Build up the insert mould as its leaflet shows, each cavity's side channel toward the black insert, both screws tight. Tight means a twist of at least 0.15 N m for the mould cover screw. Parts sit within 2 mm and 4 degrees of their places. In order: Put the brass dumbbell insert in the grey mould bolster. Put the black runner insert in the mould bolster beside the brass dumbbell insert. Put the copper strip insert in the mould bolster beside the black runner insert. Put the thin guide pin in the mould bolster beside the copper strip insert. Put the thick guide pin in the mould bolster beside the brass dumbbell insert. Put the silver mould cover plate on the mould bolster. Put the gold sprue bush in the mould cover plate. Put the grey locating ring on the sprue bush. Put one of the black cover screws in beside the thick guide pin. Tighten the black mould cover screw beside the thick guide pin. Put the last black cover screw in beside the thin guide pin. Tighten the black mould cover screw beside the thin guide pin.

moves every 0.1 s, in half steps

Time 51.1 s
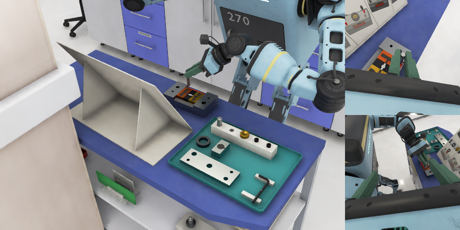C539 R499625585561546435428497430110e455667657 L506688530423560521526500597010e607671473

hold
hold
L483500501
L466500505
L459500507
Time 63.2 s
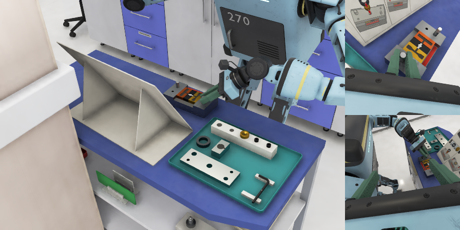C539 R499625585561546435428497430110e455667657 L517699507420559508510500599013e631673472

L500504500500500500514
L500500500
hold
hold
hold
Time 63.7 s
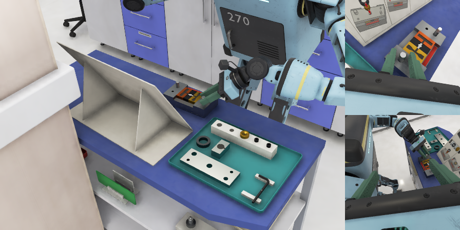C539 R499625585561546435428497430110e455667657 L517699507420559508510500599027e631673472

L500476500e497482492
L500454494500498500500e493470486
L502446467500488494500
L506454439501474490500
L508470427502456483500
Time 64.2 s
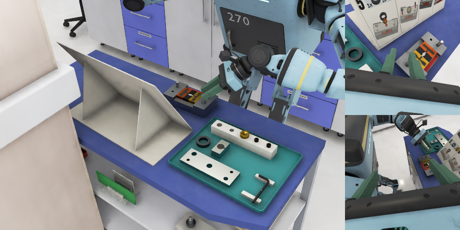C539 R499625585561546435428497430110e455667657 L518688499422563497496500600027e630666470

L509490428503442479500
L508500433504436477500e447490497
L509504434507434477540e442488497
L509504434511434478500e440490499
L510506437513434479500e441492501
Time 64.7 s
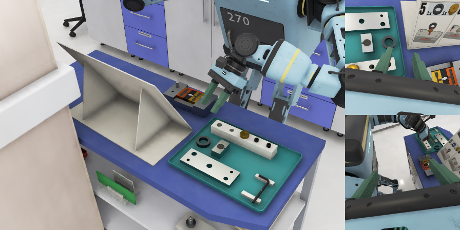C539 R499625585561546436429497430110e455667657 L521688481449578464441499581050e618664469

L508504438514434481500
L509504441517436483500
L507506443519436484500
L505506446519436487500e455468500
L502504446522434490500e461448496
